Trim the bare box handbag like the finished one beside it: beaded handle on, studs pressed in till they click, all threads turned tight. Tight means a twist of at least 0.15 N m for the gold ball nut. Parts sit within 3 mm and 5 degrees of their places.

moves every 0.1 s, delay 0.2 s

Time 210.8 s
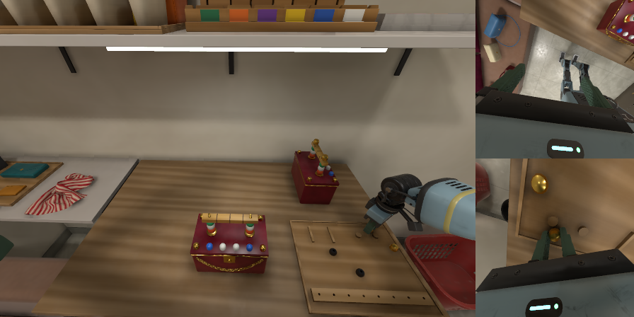C538 R621655344499600501413500451021e630573272 L420556276501600501599499510110e360533239 E493537

R499480500
R494472500500496500500
R485472498499490500500
R477475497499485500500
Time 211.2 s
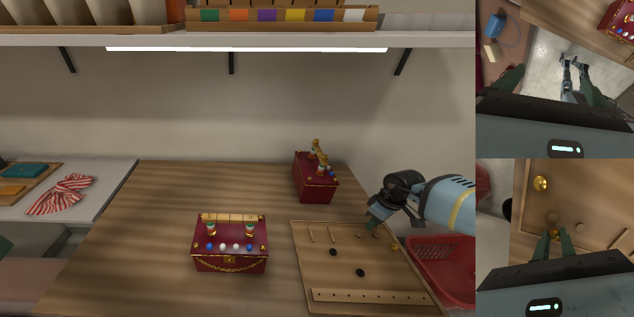C538 R620648344500600501414500449021e632570270 L420556276501600501599499510110e360533239 E493537

R472479496500483500500e502490501
R469483495500482500500
R468485495499482501500
R467486495499482501500
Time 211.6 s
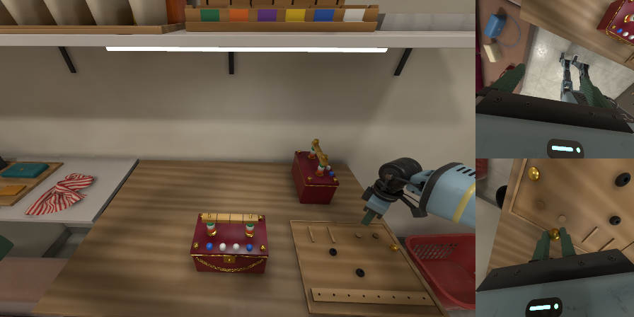C538 R608638343500600501429501429021e633566270 L420556276501600501599499510110e360533239 E493537

R467486496500482500500
R467486496500482500500
R467486496500482501500
R468487495500482501500
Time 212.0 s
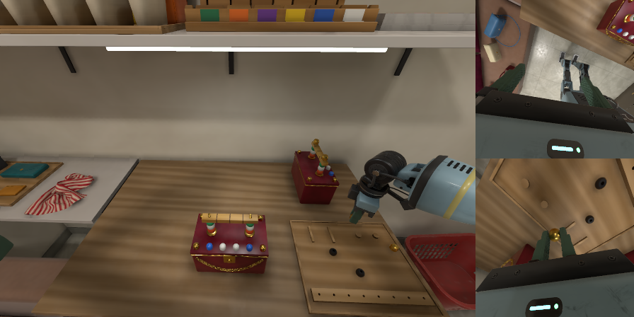C538 R593631341500600500452500412021e631565273 L420556276501600501599499510110e360533239 E493537

R468486495500482500500
R467486496500482500500
R467487496499482500500
R467487495499482500500
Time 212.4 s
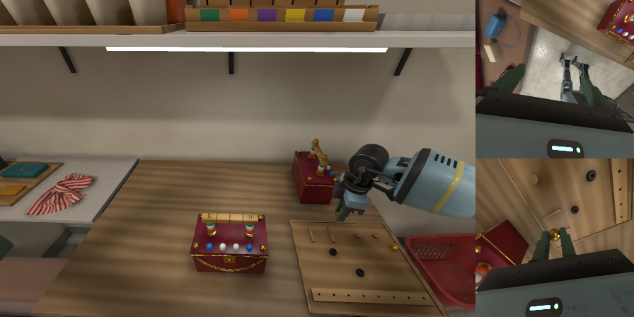C538 R579625339500600501478501402021e628565278 L420556276500600501599499510110e360533239 E493537

R467486495500482500500e488495514
R467486495500482501500
R467486496500482501500
R467487496500482500500
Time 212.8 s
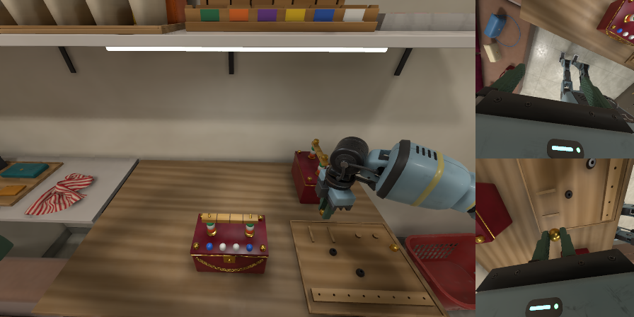C538 R564619337499600500506500400021e622564285 L420556276500600501599499510110e360533239 E493537

R468487496500482500500
R468486495500482500500
R467486495500482500500
R467487495500482500500
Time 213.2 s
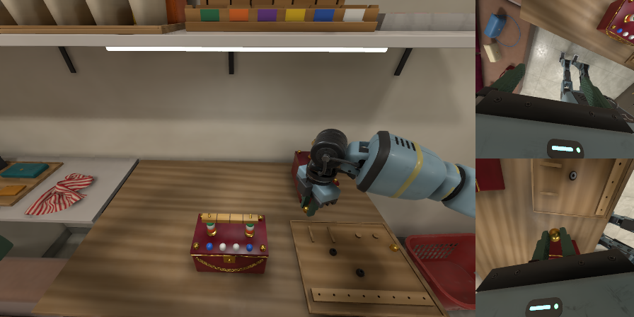C538 R550613335499600500534500406021e614563292 L420556276500600501599499510110e360533239 E493537

R467487496500482501500
R467486496500482501500
R468486496500482500500
R468487496500482500500
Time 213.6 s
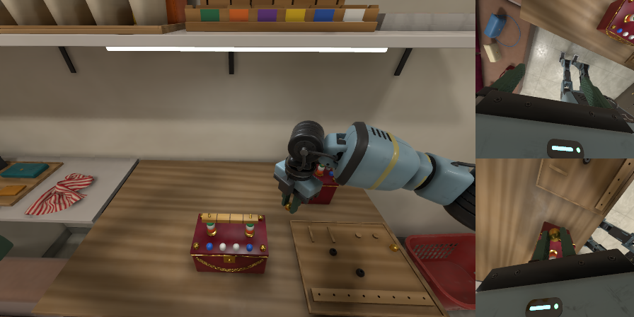C538 R535607333499600500559501419021e604561299 L420556276500600501599499510110e360533239 E493537

R467488495500482500500
R466489495500482500500
R466490495500482500500e471491510
R466492495500482500500
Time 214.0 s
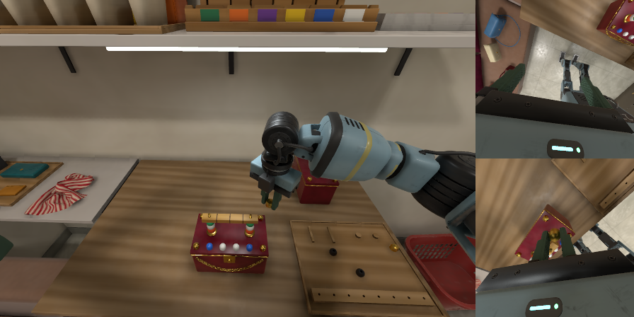C538 R520602332500600500579500438021e592559305 L420556276500600501599499510110e360533239 E493537

R465493496500482501500
R465496495500482501500
R465496495501482500500
R465498495501482500500
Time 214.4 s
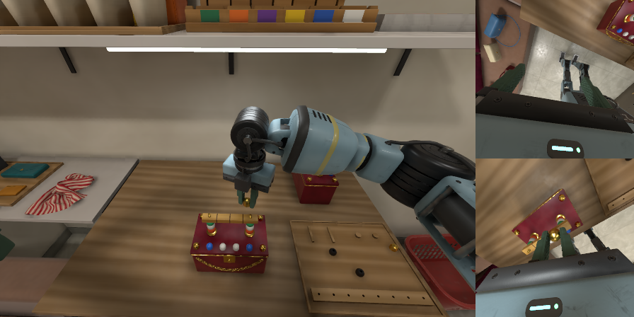C538 R505599330499600500593501463021e579556308 L420556276500600501599499510110e360533239 E493537

R465500495500482500500
R467503496500484500500
R471505496500489501500
R480507497500494501500
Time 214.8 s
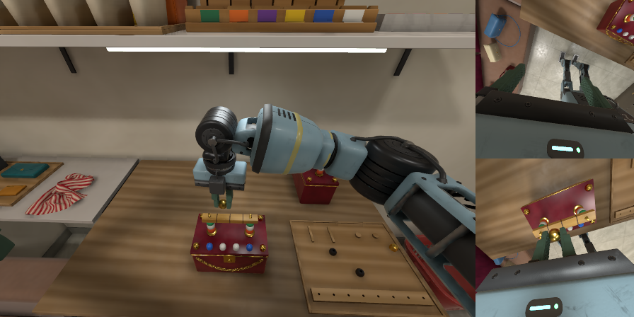C538 R489599328500600500599500489021e564555310 L420556276500600501599499510110e361533239 E493537

R490509498
R497507500
R499503500
hold
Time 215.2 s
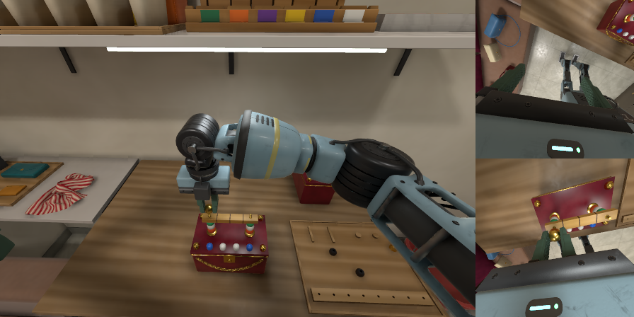C538 R483602327499600500600501494021e559557310 L420556276501600501599499510110e360533239 E493537

hold
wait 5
R500502500
R501504500
R501506500
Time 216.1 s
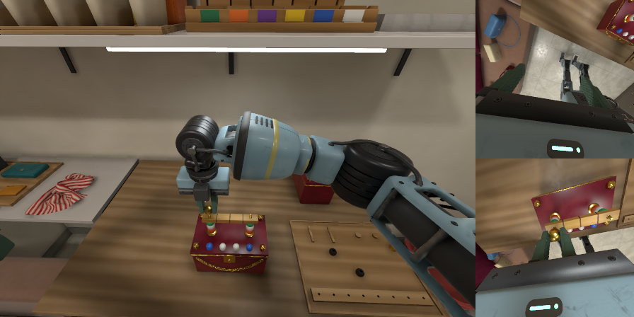C538 R483603327499600500600501494021e559557310 L420556276501600501599499510110e360533239 E493537

R500506500
R500506500
R500506500
hold
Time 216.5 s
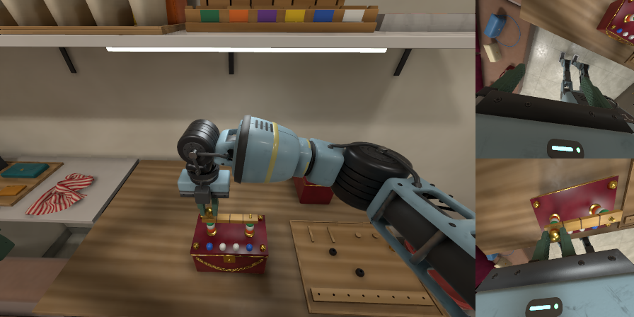C538 R483605327499600500600501494021e559558310 L420556276501600501599499510110e360533239 E493537

R501502499500499499500
hold
hold
R501501500500523499500
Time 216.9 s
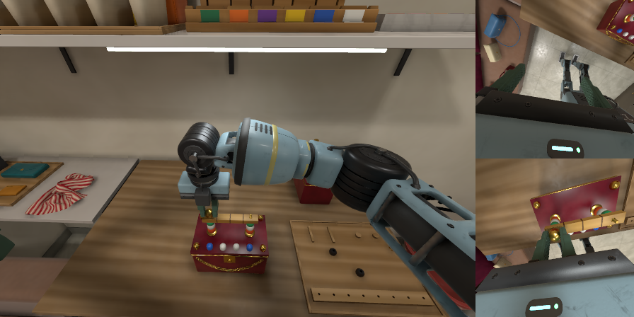C538 R483606327499600500600501495021e559559309 L420556276501600501599499510110e361533239 E493537

R501501500500546499500
R501501500500554499500
R501501500500555499500
R500501500499555499500
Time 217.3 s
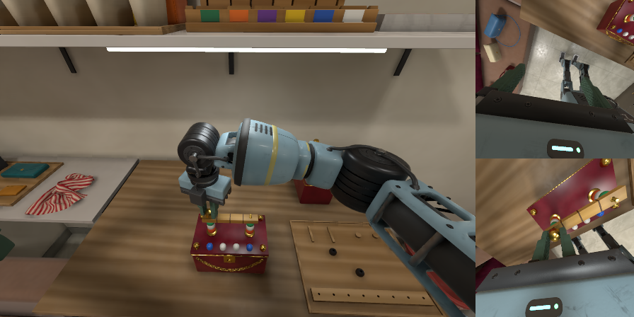C537 R483606327499600500583501444021e559560309 L420556276501600501599499510110e360533239 E493537

R500501500499555500500
R500500500500554500500
R500500500500554499500
R500500500500554500500
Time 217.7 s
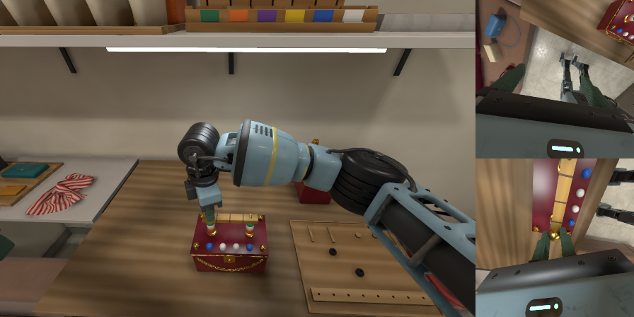C537 R483606327499600500514500401021e559561309 L420556276501600501599499510110e360533239 E493537

R500500500500554500500
R500500500499554500500
R500500500499554500500
R500500500500555500500
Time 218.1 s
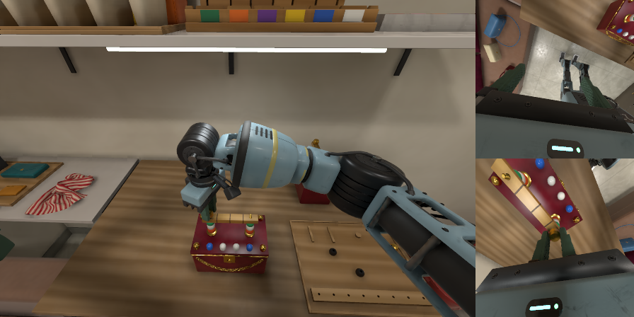C538 R483606327499600500437500423021e558563309 L420556276501600501599499510110e360533239 E493537

R500500500499555500500
R500500500499554500500
R500500500500554500500
R500500500500554500500
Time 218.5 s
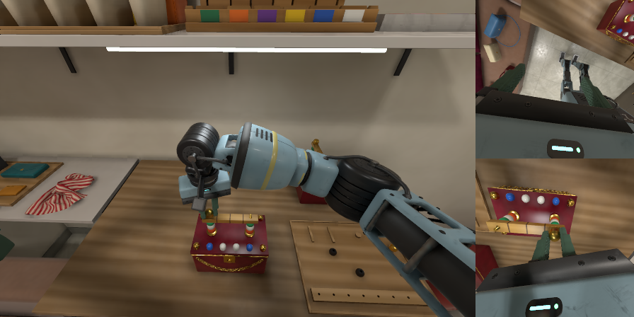C538 R483606327500600500400500495021e558566308 L420556276501600501599499510110e360533239 E493537

R500500500500554500500
R500500500500554500500
R500500500500554500500
R500500500500554500500
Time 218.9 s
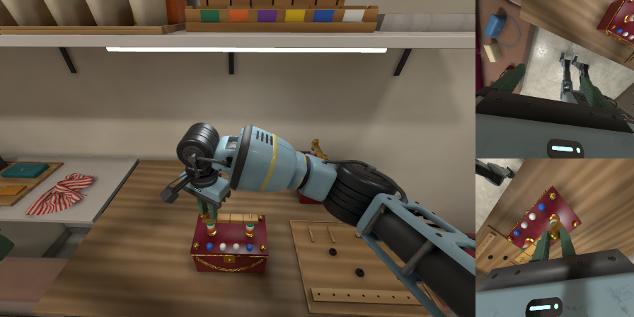C538 R483606327499600500429499570021e557568308 L420556276501600501599499510110e360533239 E493537

R500500500500550500500e497511498
R500500500500531500500
hold
hold
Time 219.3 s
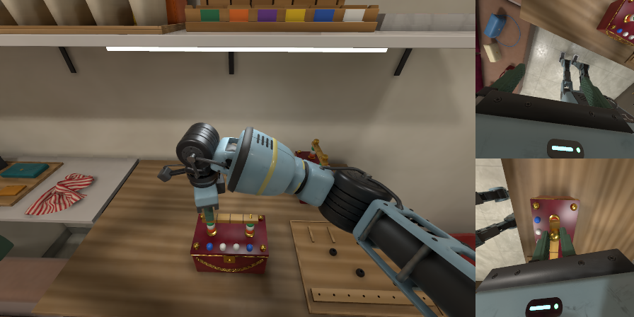C538 R483606327500600500488500599021e556572307 L420556276501600500599499510110e360533239 E493537

R500500500500500500500
R500500500500501500510
R500500500500500500509
Re502495501
hold
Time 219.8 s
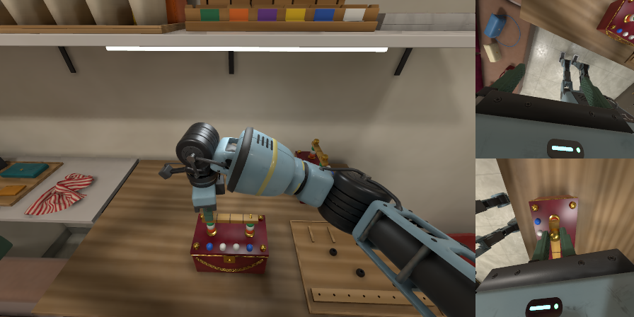C538 R483606327500600500490500600031e556572307 L420556276501600501599499510110e360533239 E493537

R500500500500497500500
R500501499499478500500e503491503
R500500500500457500500
R501499500500448500500e505480504
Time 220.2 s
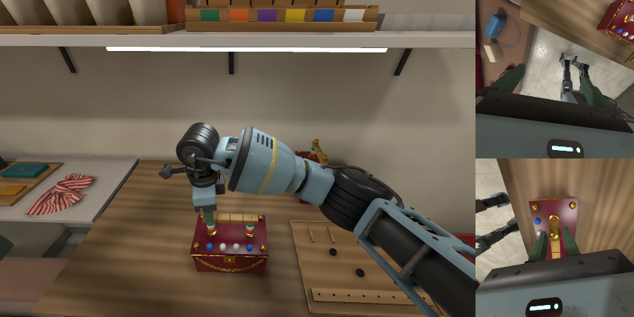C537 R483606327500600500483500599030e557569308 L420556276501600501599499510110e360533239 E493537

R501500500500446500500
R500500501500446500500
R500501499500447500500
R500499500500446501500
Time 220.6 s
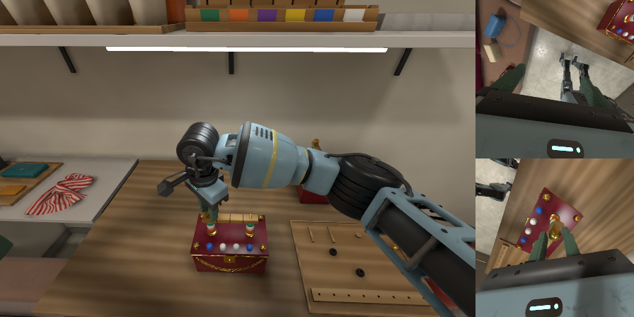C537 R483606327500600500418500558030e558563309 L420556276501600501599499510110e360533239 E493537

R500500500500446500500
R500500500500446500500
R500500500500446500500
R500500500500447500500
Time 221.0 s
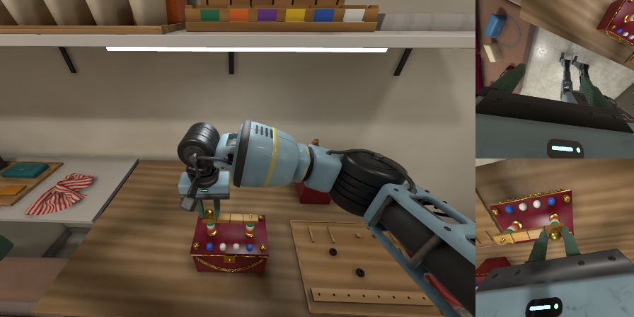C538 R483606327500600500402500479030e558561309 L420556276501600501599499510110e360533239 E493537

R500500500500447501500
R500500500500446501500
R500500500500446500500
R500500500500446500500
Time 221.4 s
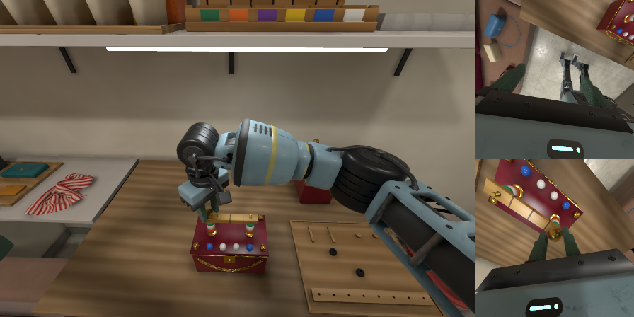C538 R483606327499600500448499414030e559559309 L420556276501600501599499510110e360533239 E493537

R500500500500446500500
R500500500500446500500
R500500500500446501500
R500500500500447501500
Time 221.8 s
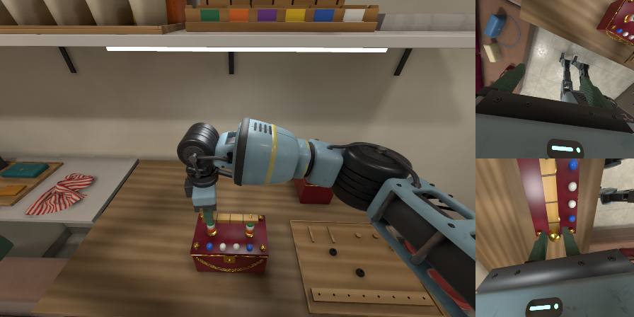C538 R483606327500600500528500404030e559558309 L420556276501600501599499510110e360533239 E493537

R500500500500447500500
R500500500501446500500
R500500500500446500500
R500500500500446500500
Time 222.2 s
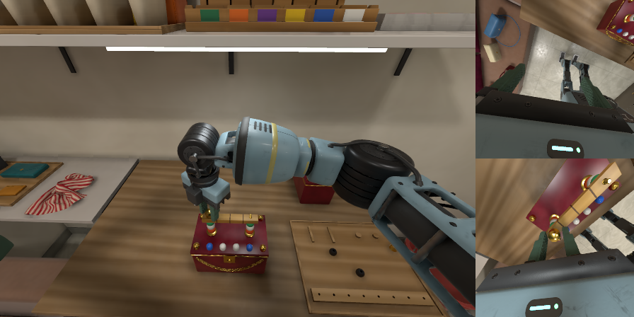C538 R483606327500600500589500455030e559557310 L420556276501600501599499510110e360533239 E493537

R500500500500446500500
R500500500500447500500
R500500500500447500500
R500500500500446500500
